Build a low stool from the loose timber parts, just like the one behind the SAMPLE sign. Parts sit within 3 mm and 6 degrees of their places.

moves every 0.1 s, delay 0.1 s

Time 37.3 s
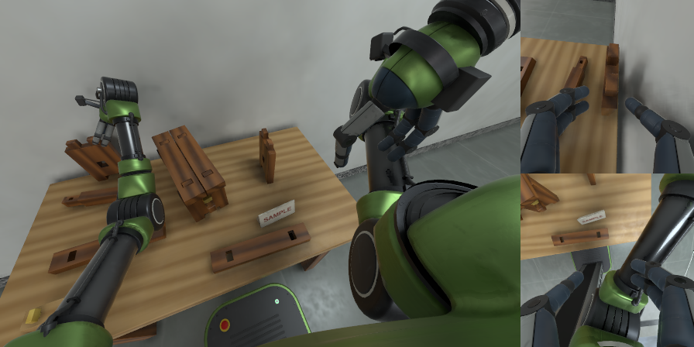C551 R537549298499600504596500527066t500458645i512541647m488541647e568561351 L357608378436573477466500594050t500534645i512467647m488467647e419610302

L473529489
L475527490
L478524491
L484518493
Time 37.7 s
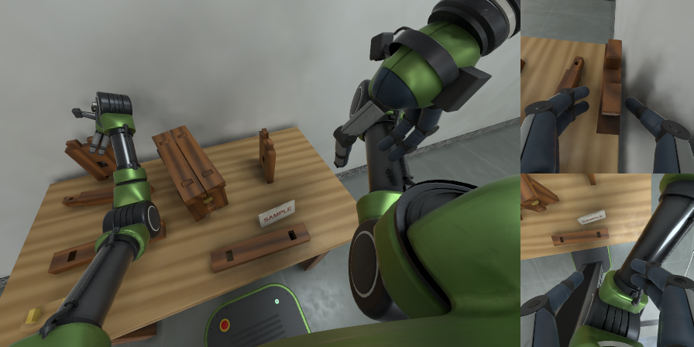C551 R537549298499600504596500527066t500458645i512541647m488541647e568561351 L349617375436573477466500594050t500534645i512467647m488467647e415614299

L489512495
L494506496
hold
hold
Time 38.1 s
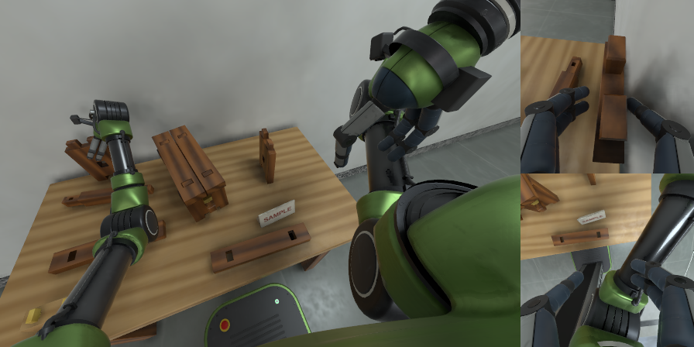C551 R537549298499600504596500527066t500458645i512541647m488541647e568561351 L345621374436573477466500594050t500534645i512467647m488467647e414617297

hold
L499500499t500496500i500504500m500504500
Lt500488500i500512500m500512500
Li500512500m500512500
Lt500488500i500512500m500512500
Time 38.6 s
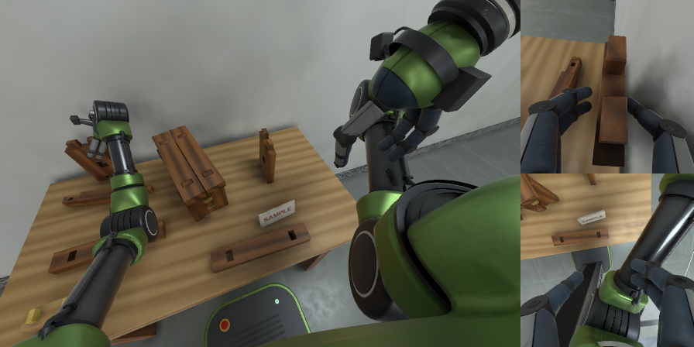C551 R537549298499600504596500527066t500458645i512541647m488541647e568561351 L345621374436573477466500594032t500525645i512476647m488476647e414617297

Lt500494500i500505500m500505500
Lt500495498i500503499m500503499
L500500498t500488494i500509496m500509496
Lt500479490i500516493m500516493
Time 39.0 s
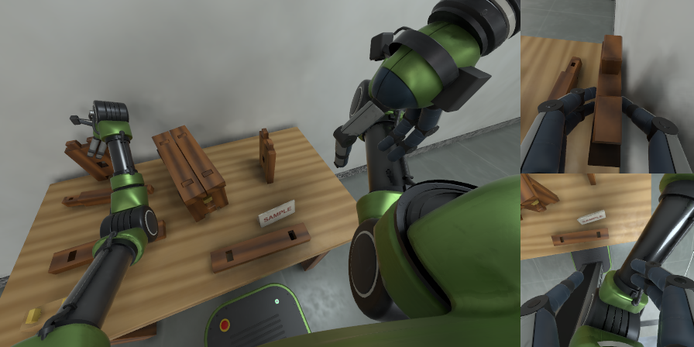C551 R537549298499600504596500527066t500458645i512541647m488541647e568561351 L345621374436573477466500594023t500520645i512480647m488480646e414617297

Lt500479490i500517493m500517493
Lt500478490i500519493m500518493
L501497499
L501494497
L504488493
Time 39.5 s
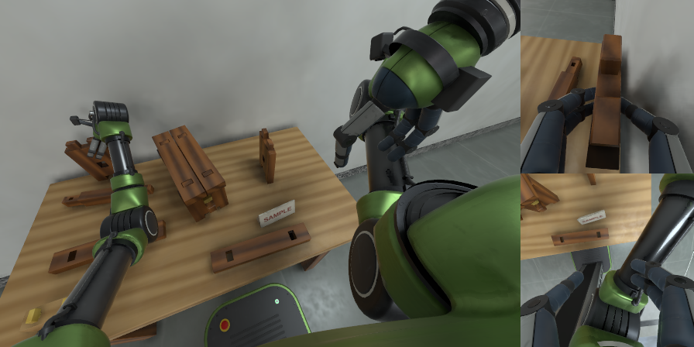C551 R537549298499600504596500527066t500458645i512541647m488541647e568561351 L345621374436573477466500594020t500518643i512481646m488482645e414617296

L507480488501501500500
L515472482
L524465477500502500500
L533462473500503500500
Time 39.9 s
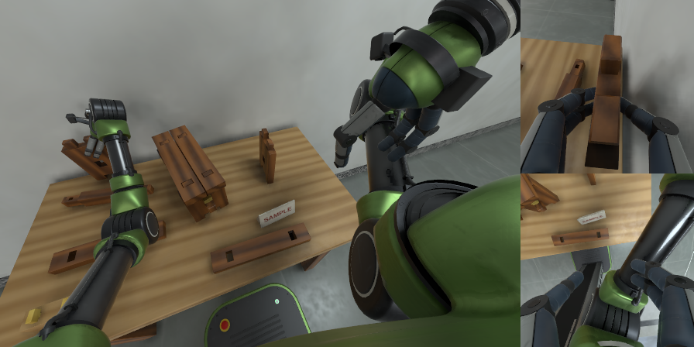C551 R537549298499600504596500527066t500458645i512541647m488541647e568561351 L347617371436573478467500594020t500518643i512481646m488482645e414618296

L540460472500504500500
L541463473500504500500
L539468476499503500500
L531475480499502500500
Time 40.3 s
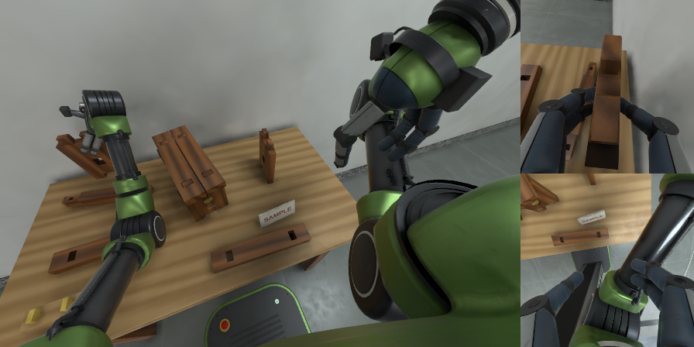C551 R537549298499600504596500527066t500458645i512541647m488541647e568561351 L358605363435573481471499596020t500518643i512481646m488481645e418621295

L523481485
hold
L507493495
L503496497500500500500
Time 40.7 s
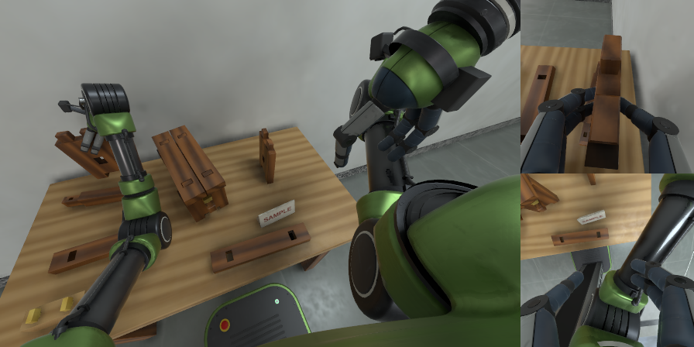C551 R537549298499600504596500527066t500458645i512541647m488541647e568561351 L366599358435573482473500596020t500518643i512481646m488481645e422622295

hold
hold
hold
L500498499
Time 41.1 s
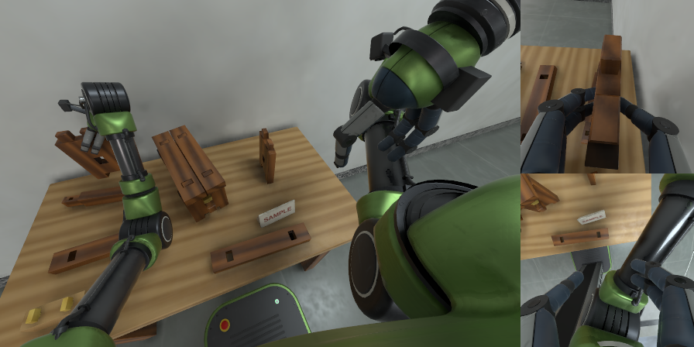C551 R537549298499600504596500527066t500458645i512541647m488541647e568561351 L367598358435573481473500596020t500518643i512481646m488481645e422622295

R500497498 L500496499
R500491498e497495501 L500491499e500491501
R500484498e497488501 L500483499e500484500
R500477498e497481501 L500476499e500476500
R500472498e496475501 L500470498e500471501
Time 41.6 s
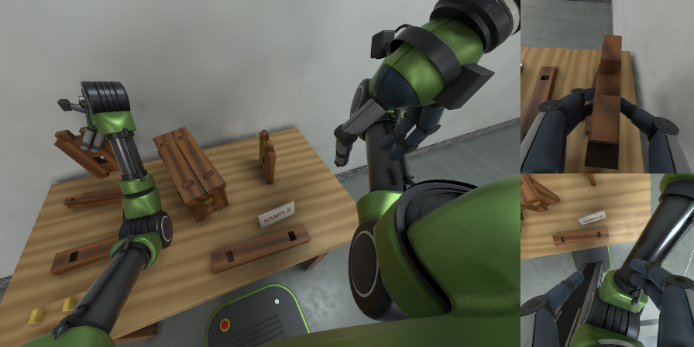C551 R537549298499600504596500527066t500458645i512541647m488541647e568562351 L367598358435573481473500596020t500518643i512481646m488482645e422623296

R500466498e496469501 L500464498e499467503
R500466499e496470501 L500465498e499467503
R500466499e496470501 L500465499e499468503
R500470498e497474501 L500469499e500470501
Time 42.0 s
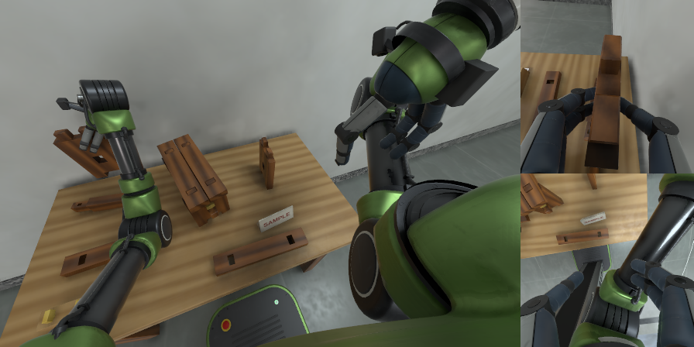C551 R537548298499600504596500527066t500458645i512541647m488541647e568561351 L367597358435573481473500596020t500518643i512481646m488481645e422622296

R500471498e497474501 L500469499e500470501
R500471498e497474501 L500470499t500479491i500520492e500470500
R500470498e496474501 L501469498e500470500
R500470498e496473501 L501469498e500470500
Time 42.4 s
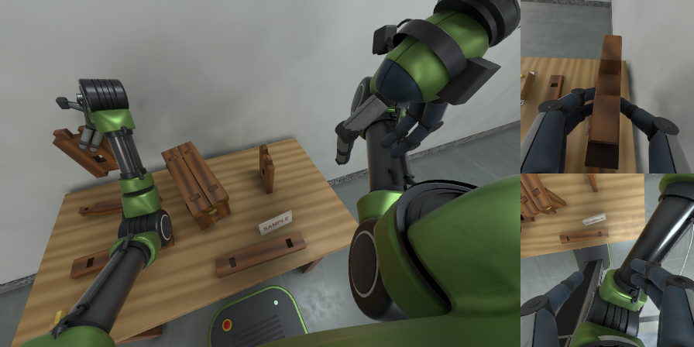C551 R537548298499600504596500527066t500458645i512541647m488541647e568561351 L367597358435573481473500596020t500518644i512481646m488482645e422622296

R500470498e496473501 L501469498e500470501
R500471498e497474501 L500469499e500470501
R500471498e497475501 L500470499e500470501
R500471498e497474501 L500469499e499470501
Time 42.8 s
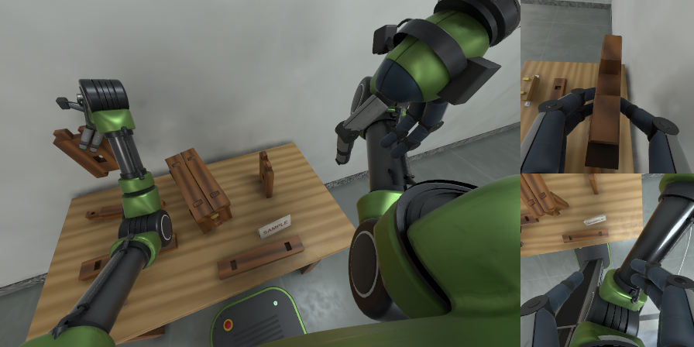C551 R537548298499600504596500527066t500458645i512541647m488541647e568560351 L367597358435573481473500596020t500518644i512481646m488482645e422622296

R500472498e496475501 L500471498e500471500
R500471498e496474501 L500469498e500470501
R500472498e496475501 L500470498e500471500
R500473498e496476501 L500471498e500471500
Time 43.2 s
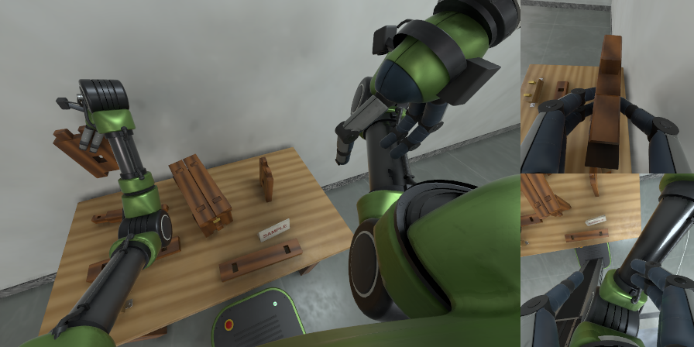C551 R537548298499600504596500527066t500458645i512541647m488541647e568559351 L367597358435573481473500596020t500518644i512481646m488482645e422621296

R500476498e496479501 L500475499e500473498
R500481498e496485501 L500480499e500479498
Le500487498
hold
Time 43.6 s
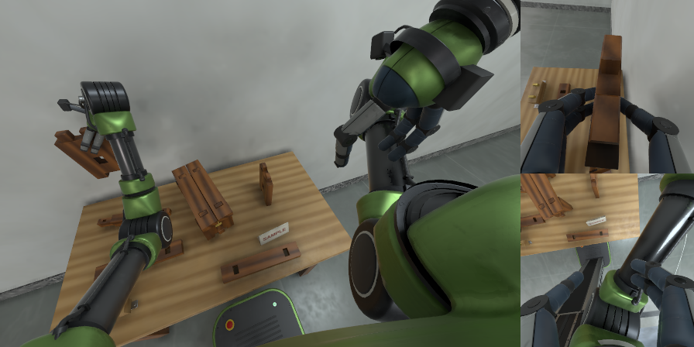C551 R537549298499600504596500527066t500458645i512541647m488541647e568561351 L367598358435573481473500596020t500518644i512481646m488482645e422622296

R500497499
hold
hold
hold
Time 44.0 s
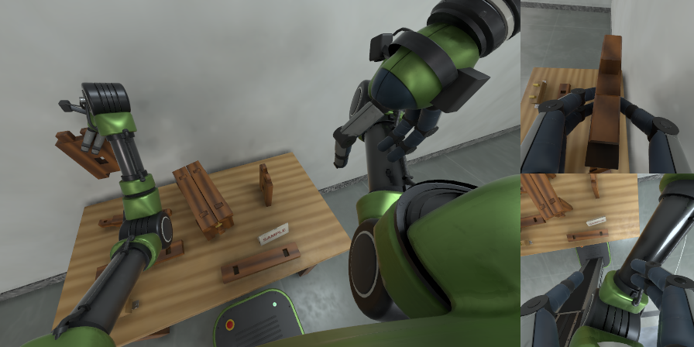C551 R537550298499600504596500527066t500458645i512541647m488541647e568561351 L367599358435573481473500596020t500518644i512481646m488482645e422622295

hold
B499506504
B495518514
B491532525
R492497493 B488544535
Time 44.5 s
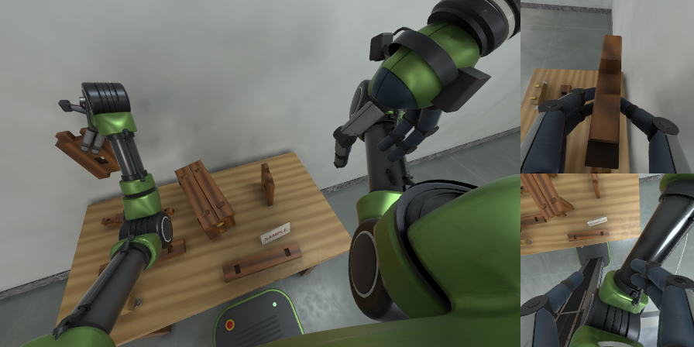C551 R537550298499600503596500527066t500458645i512541647m488541647e565561350 L366598357434573481473500596020t500518644i512481646m488482645e420622294

B486553542
B484557545
Lt500480492i500520491m500519493 B484556544
B485550540
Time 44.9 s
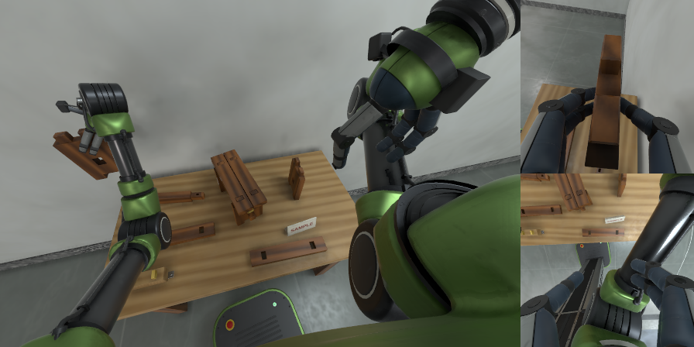C551 R537549298500600504596499527066t500458645i512541647m488541647e568560351 L366599357435574481473500596020t500518644i512481646m488482645e423622295

B488541533
B492529523
B496514512
hold
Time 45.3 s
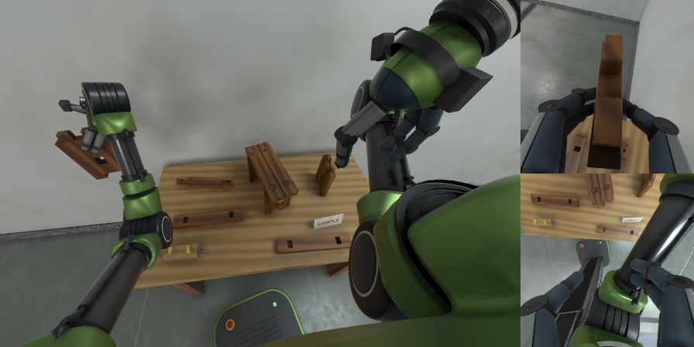C551 R538549299500600504596499527066t500458645i512541647m488541647e571561352 L367599358435574482473500596020t500519644i512482645m488482646e424622297

hold
hold
hold
hold
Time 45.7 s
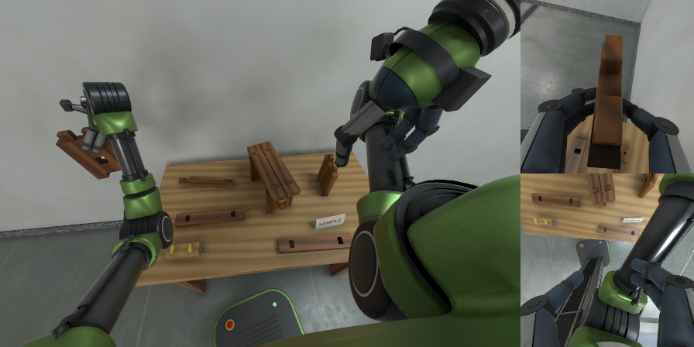C551 R537550298499600503596500527066t500458645i512541647m488541647e567561350 L367598358434573481473500596020t500519644i512482645m488482646e421622295

hold
hold
hold
hold
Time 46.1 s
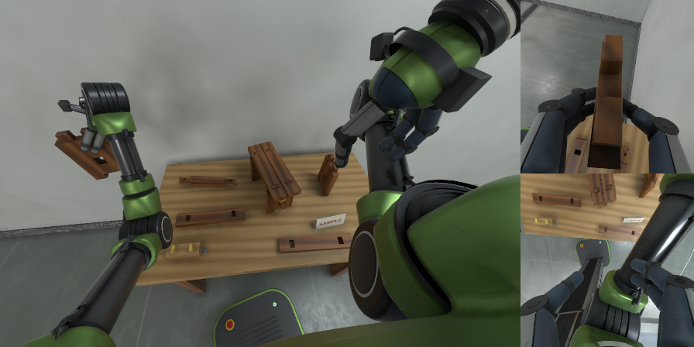C551 R537549298499600504596499527066t500458645i512541647m488541647e569561351 L367599358435574482473500596020t500519644i512482645m488482646e423622296

hold
hold
hold
hold
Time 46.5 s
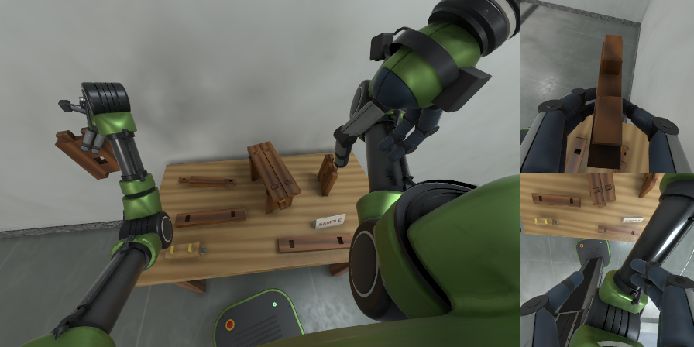C551 R537550298499600504596500527066t500458645i512541647m488541647e568561351 L367599358435573481473500596020t500519644i512482645m488482646e422622295

R496498498498494503500
R492497498495485507500
R484494498491472514500
R476490498487462521500
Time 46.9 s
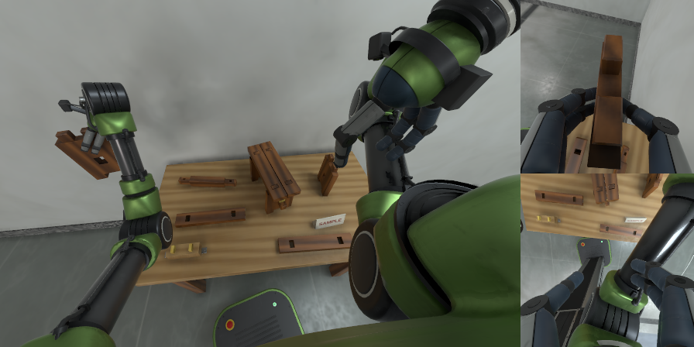C551 R536549298495600501593504536066t500458645i512541647m488541647e567565352 L367599358435573481473500596020t500519644i512482645m488482646e422622295

R469485498483455529500
R465480499480452535500
R464475501477454540500
R463470503474459543500
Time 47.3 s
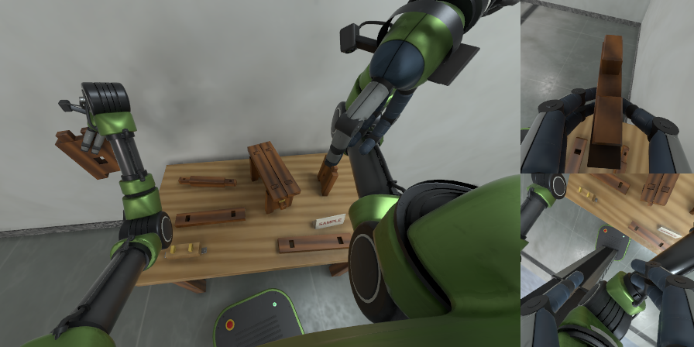C551 R526544298471592474560538570066t500458645i512541647m488541647e555583352 L367599358435573481473500596020t500519644i512482645m488482646e422622295

R464466509471466545500
R464463515468472546500
R464463524465479546500
R463463534461485545500
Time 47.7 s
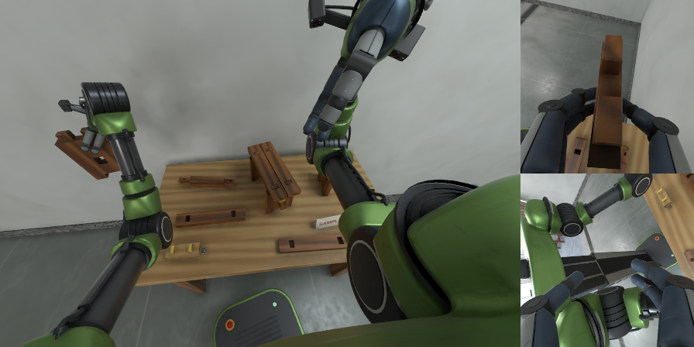C551 R515535299452563439511573568066t500458645i512541647m488541647e544598348 L367599358435573481473500596020t500519644i512482645m488482646e422622295

R460467545458492542500
R457473556456498538500
R452484566454505533500
R447496575452510527500
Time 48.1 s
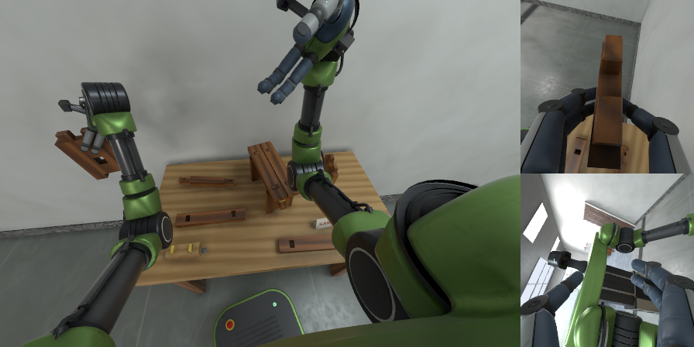C551 R503522311445506416464588530066t500458645i512541647m488541647e532617338 L367599358435573481473500596020t500519644i512482645m488482646e422622295

R441512582450515520500
R435529587450519513500
R429550587450522505500
R424569585452524498500
